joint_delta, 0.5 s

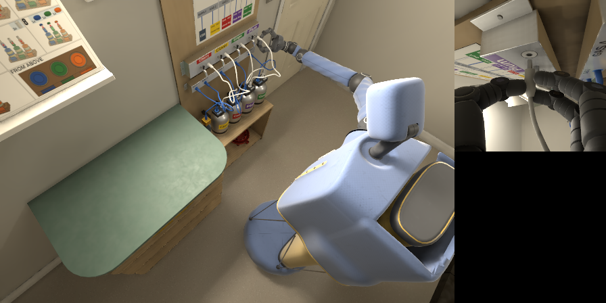R joints 44 59 -49 66 12 60 -80, 960 -531 1027, 53 79 31, -10 42 -90, 7, tips 0 -16 158, 15 14 161, -15 12 160. Torso joints 641. Base. Camera 135 553 1950, 33 -35 -88, -67 -74 5

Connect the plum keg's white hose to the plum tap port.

R513492493485494504498493t500513493i500488493m500488493
